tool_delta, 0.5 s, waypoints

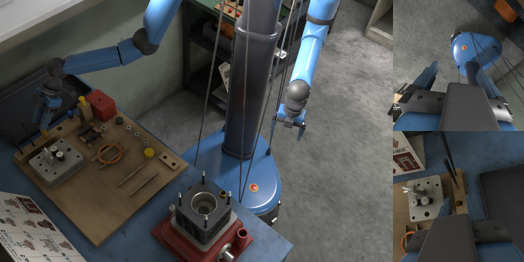R -549 1140 950, -40 82 -42, -73 0 68, 36. L 365 1195 963, 0 100 0, -94 0 35, 94. Base. Camera 2040, 2 78 63, 100 -2 0

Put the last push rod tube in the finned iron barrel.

R500500500500500500464 L500500500500500500500 B500500500
